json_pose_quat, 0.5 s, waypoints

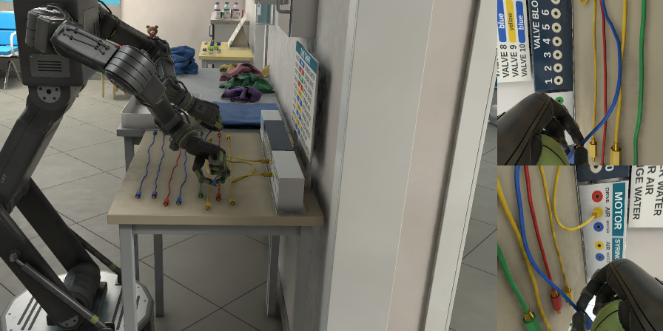R 471 -307 42, 14 -69 -71, 98 18 2, 0, tips 17 36 106, 19 54 108, 7 44 66, -10 42 58, -21 41 53. L 468 200 46, 35 61 -71, -86 50 1, 0, tips 17 -35 106, 19 -54 108, 7 -44 66, -10 -42 59, -22 -41 53. Base. Camera 469 -1667 597, 6 94 -34, 100 -5 3
{"right": {"position": [0.471, -0.307, 0.042], "rotation": [0.299, 0.595, 0.706, -0.239], "gripper": 0.000, "thumb": [0.017, 0.036, 0.106], "index": [0.019, 0.054, 0.108], "middle": [0.007, 0.044, 0.066], "ring": [-0.010, 0.042, 0.058], "little": [-0.021, 0.041, 0.053]}, "left": {"position": [0.468, 0.200, 0.046], "rotation": [0.327, -0.459, 0.803, 0.195], "gripper": 0.000, "thumb": [0.017, -0.035, 0.106], "index": [0.019, -0.054, 0.108], "middle": [0.007, -0.044, 0.066], "ring": [-0.010, -0.042, 0.059], "little": [-0.022, -0.041, 0.053]}, "base": [0.000, 0.000, 0.000]}

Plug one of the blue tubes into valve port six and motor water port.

{"right": {"position": [0.479, -0.288, 0.056], "rotation": [0.324, 0.480, 0.799, -0.162], "thumb": [0.018, 0.039, 0.105], "index": [0.019, 0.050, 0.106], "middle": [0.007, 0.044, 0.068], "ring": [-0.010, 0.041, 0.060], "little": [-0.021, 0.041, 0.054]}, "left": {"position": [0.480, 0.156, 0.061], "rotation": [0.342, -0.299, 0.882, 0.126], "thumb": [0.018, -0.038, 0.105], "index": [0.019, -0.052, 0.107], "middle": [0.007, -0.044, 0.067], "ring": [-0.010, -0.042, 0.060], "little": [-0.021, -0.041, 0.053]}}
